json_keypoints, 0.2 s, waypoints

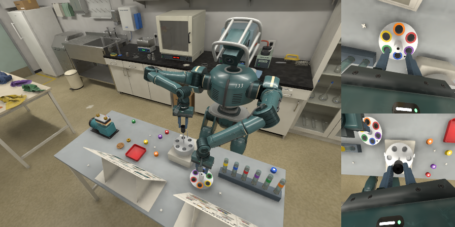R 386 -168 274, 18 4 -98, 26 -97 1, 27. L 505 1 103, 0 1 -100, -1 -100 -1, 42. Base. Camera 1017 163 943, -66 -42 -63, -49 87 -8
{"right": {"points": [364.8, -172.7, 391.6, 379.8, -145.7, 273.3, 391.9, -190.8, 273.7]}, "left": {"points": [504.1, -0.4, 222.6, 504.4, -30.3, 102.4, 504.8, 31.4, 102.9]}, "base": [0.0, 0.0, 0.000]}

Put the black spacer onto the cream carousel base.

{"right": {"points": [364.8, -172.3, 385.6, 383.2, -158.4, 267.4, 388.3, -178.0, 267.6]}, "left": {"points": [504.4, 0.6, 222.5, 504.6, -30.4, 102.5, 504.6, 31.4, 102.5]}, "base": [0.4, 0.2, 0.000]}
